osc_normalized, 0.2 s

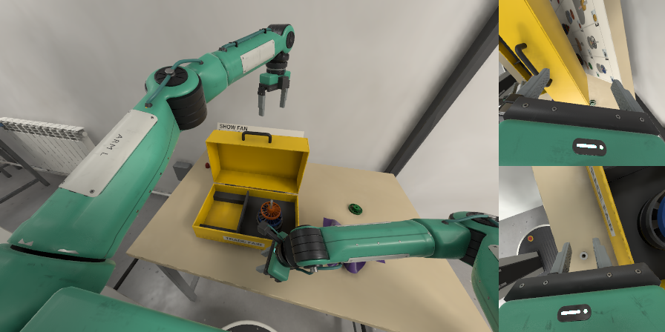R 353 11 65, 8 46 -88, 98 -17 0, 38. L 772 47 393, 0 1 -100, 82 -58 0, 110. Base. Camera 141 8 629, 75 16 -64, 20 -98 -1

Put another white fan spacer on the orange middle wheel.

[-0.002, 0.007, 0.001, 0.000, 0.000, 0.000, 0.30, -0.003, 0.009, 0.002, 0.000, 0.000, 0.000, -1.00, -0.013, -0.080, -0.050]
